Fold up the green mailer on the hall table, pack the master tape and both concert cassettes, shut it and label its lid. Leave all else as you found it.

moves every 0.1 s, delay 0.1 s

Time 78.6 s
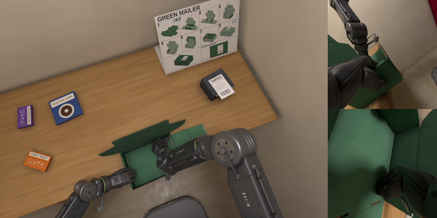C570 R502743290542582538412528537000t512530605i517540602m503542604r489540601l477542592e549640273 L466737253523597502410522462004t513468603i518451605m503451604r489450601l477448592e406684181

L504522503483501515500t504474487i499515494
L503518502487501511500
L502513501492501507500
hold
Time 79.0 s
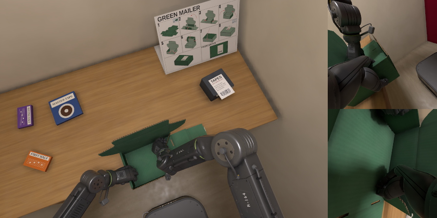C570 R502743290542582538412528537000t512530605i517540602m503542604r489540601l477542592e549640273 L466740254509599486408503461003t514468603i520452605m503451604r489451601l477449592e408683189

hold
hold
hold
L502512499t502476488i496512494l500501500
L502515499t501478490i497511496m500504499r500501500
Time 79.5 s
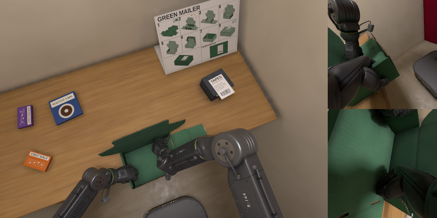C570 R503743290542582538412528537000t512530605i517540602m503542604r489540601l477542592e549640273 L466741254507599485408501462003t514468603i520452605m503451604r489451601l477449592e408683190

L502517499t501480491
L501519499i499510496m500503499
Lt501481492
Li499509496
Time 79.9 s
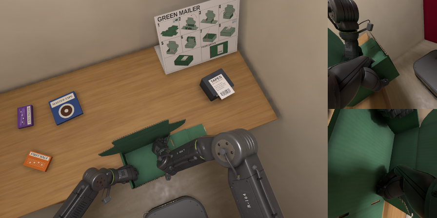C570 R503743290542582538412528537000t512530605i517541602m503542604r489540601l477542592e549640273 L466742254506599486407501462004t515469603i518453604m503452604r489451601l476450591e409684190

Lt501481492i500508497
hold
hold
R499503499499500500500e502505501 L501508498
R499501499e506504502 L501501498t500482493m500502499
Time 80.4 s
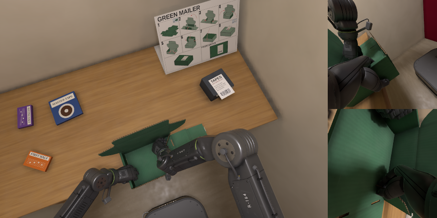C570 R503743290542582538411528537000t512530605i517541602m503542604r489540601l477542592e549640273 L466742254505599487407500462004t515469603i518453604m503452604r489451601l476450591e409684189

R499500501499501500500e509506503 L500500501
R498500503e508508503 L498501504497501498500
R498500504500502500500e505508502 L497501507
R498501505500502500500e505509502 L497502508498502499500e504498511
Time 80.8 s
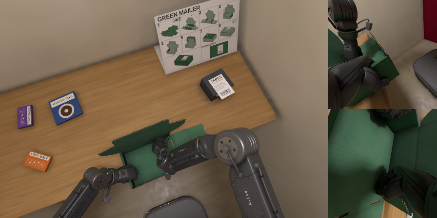C570 R502743291542583537412528538000t512531605i517542603m503543604r489540601l477542592e552642274 L465742255506599486407500463005t515469604i518452605m503452604r489451601l476450591e409684190

R498501505500503500500e505510502 L497502509498502499500e505499511
R498502505t501514495i500497499m500498499e505512502 L496502509
R498504504e506513502
R499507502500501500500e506515502 L499502504
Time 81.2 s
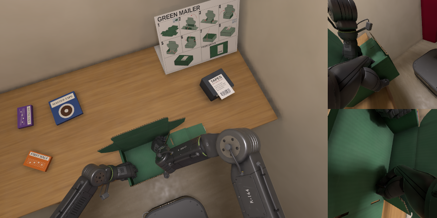C570 R502743292543582536413528540000t512531605i517542603m503543604r489540601l477542592e553644274 L464742257506599485406500465005t515469604i518452605m503452604r489451601l476450591e409683192

Re504511501
L500502501498500500500
L501502501
hold
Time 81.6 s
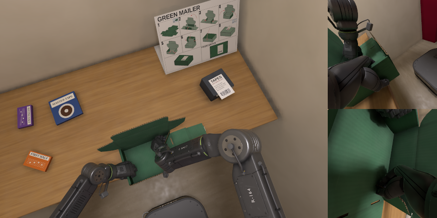C570 R502743293544582536413528541000t512530605i517541603m503542604r489540601l477542591e555646275 L464742258506599485406500465005t515469604i518452605m503452604r489451601l476450591e410683193

hold
Rt501519493i500495499 L500501501t500486495i499506498m500502500
Rt503528487i500490496m501496498r501498500 Lt500495499i500502500m500501500
Rt504533483i500488494m501495497r501498499 L500500500t500501500i500499500m500499500r500499500
Rl499500500 L500497500500500500500t500500499i500500499m500500499r500499500
Rr500498499 L500481499505500501500t500500499i500500499m500499499l500499500
R501506500m500497498r500499500 L500464500510500503500t500501500i500499500m500498500r500498500l500498500
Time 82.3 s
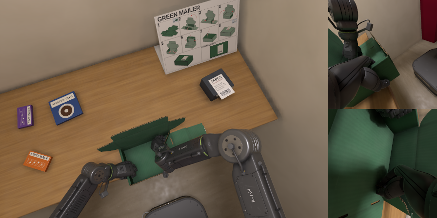C570 R501743293543583536413528541000t512531605i516540602m504541603r490539601l477541591e555646275 L464741258505599485406500466008t515471604i518451605m503451604r489450601l477450591e409683193

L501450502512499504500t500504500i500495500m500495500r500495500l500494500
L502447507511496505500t499512500i500487500m500489501r500489501l500490500
L508457515507490504500t498516500i500483500m500486501r500489501l499487501
L516471522504484502500t498518501i500482501m500485502r500486501l499481500
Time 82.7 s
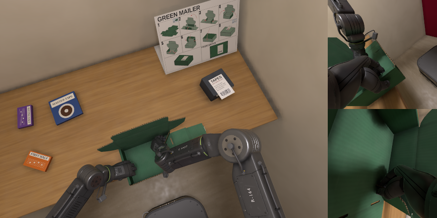C570 R501743293543582536413528541000t512531605i516540602m504541603r490539601l478541591e555646275 L464727259501600497407500464023t514479604i518442605m503443604r489443602l476442592e405676190

L521484527502480501500t499518500i499483500m500483501r500482501l499482499
Rr500498499l498500500 L524493528501478501500t500513500i499488500m500486500r500484500l501488498e511499523
L525499529500477501500l502495499
L525507527500477501500t500503500l501497499
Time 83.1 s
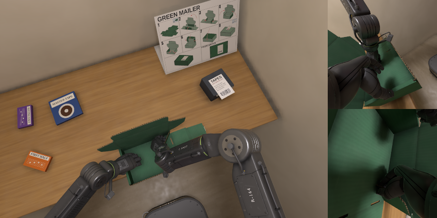C570 R501743293543582536413528541000t512531605i516540602m504541603r490539601l478541591e555646275 L470721267499600499417499445062t513498604i518423605m503424605r489423603l476422591e408676197

L519522521500482500500
Rt503526489i500491496m500498499 L513538514500487500500l500498499
Rt501509497i500497499m500499500r500499500l499500500 L507551507
Rt500499500i501500500m500501500r500501500l500501500 L503557503
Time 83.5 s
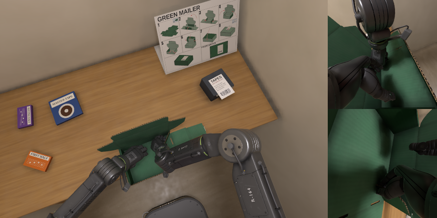C570 R501743293543582536413528540000t511531605i515540602m504541603r490538601l477541591e555646275 L475726273499600499428498431066t513500604i517422605m503422605r489421602l476420590e412679201

Rt501499500i501501500m500501500r500502500l500502500 L502552501
Rt500499500i500503500m500503500r500503500l499503500 L500543499
Rt500500499i500504501m500503500r500503500l499503500 L501528498
R502504499499499500500t500497499i500510502m500508500r500507500l498509501
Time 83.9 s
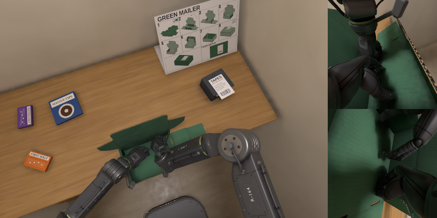C570 R501744293543582536413528541002t511527605i516540601m504542603r489540601l478541591e555647275 L476742275500600498430498429066t513500604i517422605m503422605r489421602l477420590e416686200

R506501498499493503500t501495499i501517504m500510501r500511501l499517501e516505503
R509499498499487507500i501521505m500509502r500509500l501514500e535507506
R512496497500482510500t501498500i502523505m499506502r500509501l501512500e551511505 Le502503501
R514494497500480511500t501501500i503523504l500506500e559513503 Lm501499502
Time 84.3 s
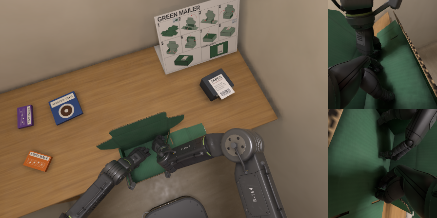C570 R503743292537584539409525534016t512522604i516547602m504553605r489551601l478557591e563648276 L476744275500600500430500429066t512500604i517422605m503422604r489421602l477420590e416687200

R514493497501478512500i504522503l499501500e561516499
R514493497501478512500t500501500i504517502m500501500r500502500l499498500e559514496 Li501499500m501498502
R514492498501478512500i502507501e558514492 L499509498e501500503
R515491498500478511500i499491500e553510490 Lm501497502
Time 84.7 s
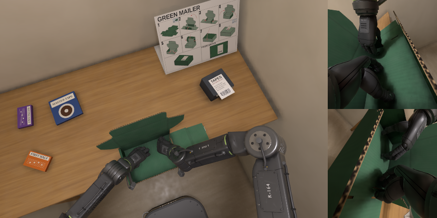C570 R507741291517587546402513512027t513523604i520570606m503555605r489556602l477559591e581652275 L476744275500600501430501429066t513501604i518422605m503423604r489421602l477420590e416687200

R514486499499478510500i497490499 Li501499501
R515484500498477509500i498489499 Lt500499501
R514479502496477506500i499494500
R513474503495478503500t501506499i500498500m500498500 Lt499499500i500498500m501496502
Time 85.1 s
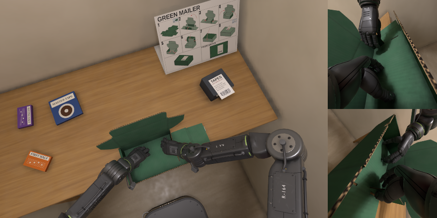C570 R510737291496588547401502488022t512523604i518559605m503556605r489556602l477558591e594650272 L476743275500600501430501429065t513500605i518422606m504422605r489421602l477420590e416686200

R510469504495483501500t500501500i500499500m500501500 Li500497499m500498501
R507465504496489500500t500499500i500499500m500501500 Lt500494501i499500500m500500501
R504465503m500501500 Lt500487500i499504500m500503500
R502467502i500499500e495464494 Li500506501
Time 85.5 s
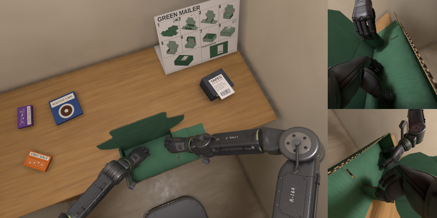C570 R513728291487590541405499470020t513524604i518557605m503556605r489556602l477558591e593635271 L476743275500600500430500429066t513500605i518421606m504423605r489421602l477420590e416686200

R500473501499499499500e497476495
Lt500491501m500501501
Lt500495501i500504500
Lt500497501i500503500m500500501
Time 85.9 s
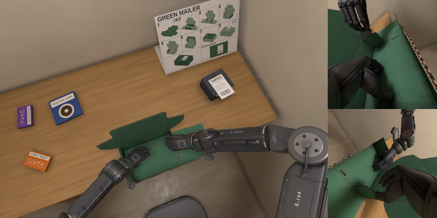C570 R514720292487591540405500469021t513523604i518556605m503556605r489556602l477558591e593629270 L476743275500600500430500429062t513497605i518421606m503423605r489421602l477420590e416686200

Lt500498500i500502500
Lt500499500
Lt500500499i500501500m500499501
R505497496498506504500t500494500i500506500m500506500r500506500l500506500 Lt500501500
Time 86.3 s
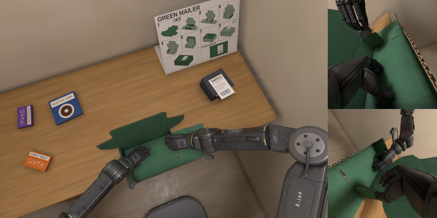C570 R514719292487591540405500469021t513523604i518556605m503556605r489556602l477558591e593629270 L476743275500600500430500429062t513497605i518421606m503423605r489421602l477420590e416686201

R516492489494517511500t500488500i500511500m500512500r500510500l500510500 Lm500498501
R529488484492527518500t500484500i500516500m500516500r500515500l500516500 Li500501500
R539485483493535521500t500484500i500515500m500515500r500513501
R545486483496539522500r500511500
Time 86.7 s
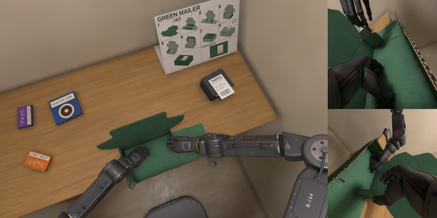C570 R518717288483591537402487486047t512510604i518569606m503569605r489569602l477572592e607640266 L476743275500600500430500429062t513498605i518421605m503423604r489421602l477420590e416686201

R547490482498542521500l501502500 Lt500501500
R548498481500542521500l500503499
R547506479500542521500
R544515478501540524500
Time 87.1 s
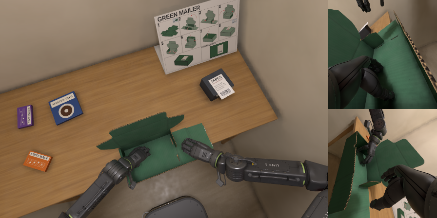C570 R532715282480589542410466529062t512502604i518576605m503576605r489577602l477577591e629658247 L476743275500600500430500429062t513498605i517422605m503424604r489421602l477420590e416686201

R541522477502538527500
R539527477504534531500e506515485
R537530477507529535500
R532530475506522531500
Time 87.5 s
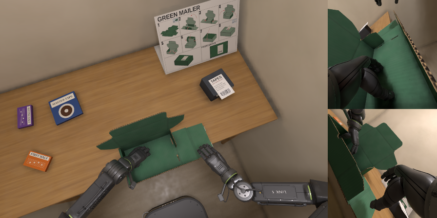C570 R547723275475580555447441561062t512502604i518576605m503576605r489577602l477577591e636663236 L476743275500600500430500429062t513498605i517422605m503424604r489421602l477420590e416686201

R523530472502513520500
R511529472495506507500
R499528474490502498500
R488524478488500494500
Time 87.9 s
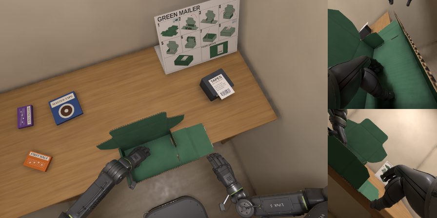C570 R553731268468575559464433566062t512502604i518576605m503576605r489577602l477577591e635668235 L476743275500600500430500429062t513498605i517422605m503424604r489421602l477420590e416686201

R480518481489500494500
R476512485491500495500
R474508487493500496500
R478506490495500497500
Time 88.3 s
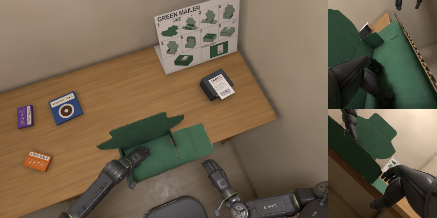C570 R548737262473582550461443573062t512502604i518576605m503576605r489577602l477577591e632674237 L476743275500600500430500429062t513498605i517422605m503424604r489421602l477420590e416686201

R485503493
R492501496498499499500
hold
hold
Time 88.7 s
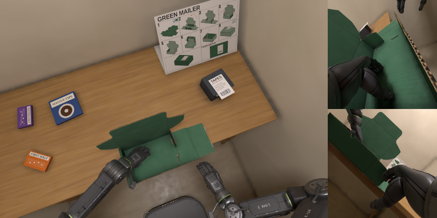C570 R543738260475585547459447575062t512502604i518576605m503576605r489577602l477577591e629678238 L476743275500600500430500429062t513498605i517422605m503424604r489421602l477420590e416686201

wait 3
R499500500
hold
hold
R492498514498503500500t500498500i500503500m500503500r500503500l500503499
R485496527495505501500t500499500i500502500m500502500r500502500l500502499e489501515
R475494535491509502500r500501500
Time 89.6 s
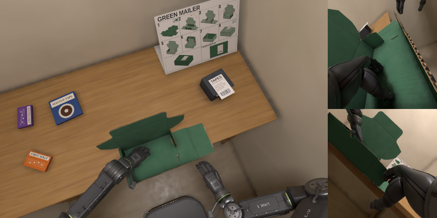C570 R541738263475586545461448576065t512500604i518578606m503578605r489579602l477579590e627679240 L476743275500600500430500429062t513498605i517422605m503423604r489421602l477420590e416686201

R469493534487511503500
R464493524485514506500
R462493515485515507500
R459494506486513508500
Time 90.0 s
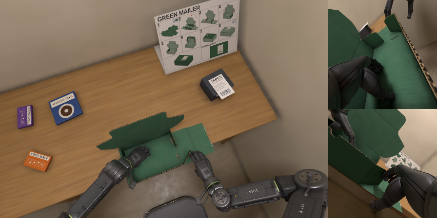C570 R533737271476590537472457586064t512500604i517576606m503578605r489579602l477579590e622681246 L476743275500600500430500429062t513498605i517422605m503424604r489421602l477420590e416686201

R459494500487509506500t500504500i500499500m500497500r500497500l500492502e464519518
R467495497491504504500t500509500i500493500m500492500r500492500l500490502e472512514
R477496497495499501500i501490500m500488500r500488500
R486498497498495497500t500511500i501490500m500488500r500488500l500495500
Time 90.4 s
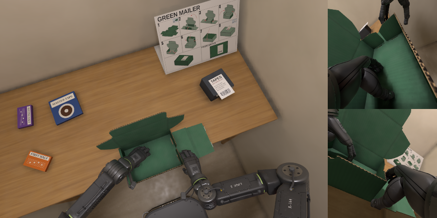C570 R521735272473593527483468593051t512507604i517571606m503571605r489571602l477570592e609688252 L476743275500600500430500429062t513498605i518422605m503424604r489421602l477420590e416686201

R490498498499492495500t500505500i501499500m500499500r500495500l500498500
R491498498500490493500t501516498i500493499m500498499r500496500l500496500
R491498497500489492500t501520496i500490498m500496498r500497500l500496500
R491497497501489493500t502526493i500485497m500491498r500496500l500496500
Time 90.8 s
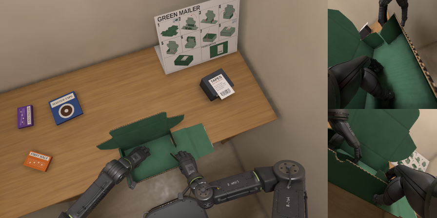C570 R518735271476594524475470592037t512517604i518566605m503566605r489565602l477566592e608687253 L476743275500600500430500429062t513498605i518422605m503424604r489421602l477420590e416686201

R491497497501491494500t504528490i500486497m500492498
R491497497500493495500t505528490i500487497m500493499l500498500
R491497497500494495500i500488497m500493499r500494500l500494500
R492497497500494495500i499490497m500493499r500493500l500492500
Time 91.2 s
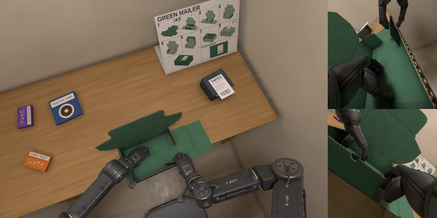C570 R516734270481596523464472589007t512534600i518552603m503556603r489561602l477563592e606686255 L476743275500600500430500428063t513498605i517421605m502423604r489421602l477420590e416686201

R492497496500494495500t504515494i499491498m500493500r500492500l500492500
R491497495500495496500t505516493i500489497m500495500r500494500l500494500
R490497494500496496500t506517492i500488496m500496499r500495500l500496500
R490497494500497497500t506519491i500487495m500495499r500496500l500496500
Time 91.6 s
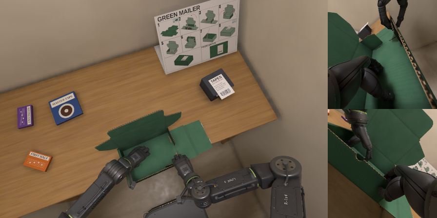C570 R514734268485597521457474587002t511535601i517550604m503549603r489551602l477553592e604686257 L476743275500600500430500428063t511500605i517423605m502424604r489421602l477420590e416686200

R489497492499497497500t506519491m500496499r500497500e490507502 Lt501500500
R484496489499496498500t506518492i501489496r500498500l500498500e494534478 Li501498500
R489497492499498498500t506516494i501490497m500499500e500558450
R496498496499500498500t506513495i501493498e504555447
